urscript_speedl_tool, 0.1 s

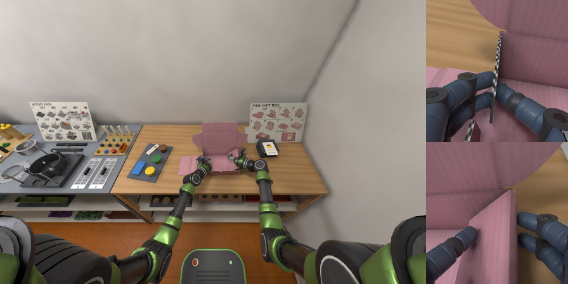R 153 775 580, -16 54 83, 99 8 14, 37, tips 0 -27 145, 12 27 146, -12 27 146. L -66 789 557, -12 44 89, 99 0 13, 0, tips 0 4 143, 12 -9 146, -12 -9 146. Base. Head 0 48. Camera 838, 0 74 67, 100 0 0

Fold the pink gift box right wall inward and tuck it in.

speedl(in_tool([-0.025, 0.005, -0.026, 0.03, 0.49, 0.06]), a=5) # right
rq_move(180) # right
set_thumb([0.000, 0.000, 0.000]) # right
set_index([0.000, 0.014, 0.009]) # right
set_middle([0.000, 0.000, 0.000]) # right
speedl(in_tool([0.000, 0.000, 0.000, 0.00, 0.00, 0.00]), a=5) # left
rq_move(254) # left
set_thumb([0.000, 0.000, 0.000]) # left
set_index([0.000, 0.000, 0.000]) # left
set_middle([0.000, 0.000, 0.000]) # left
set_base([0.000, 0.000, 0.00])
set_head([0.00, 0.00])
